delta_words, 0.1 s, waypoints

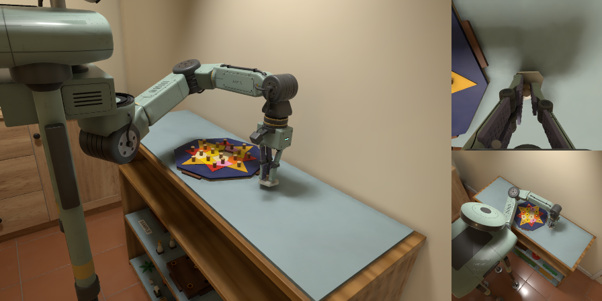R 143 402 753, 0 100 0, 66 0 -75, 10. Base. Camera 457, 2 41 91, 100 -5 0

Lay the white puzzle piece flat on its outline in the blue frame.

R left 8 up 21 away 15 tipaway 0 close 10 B500500500
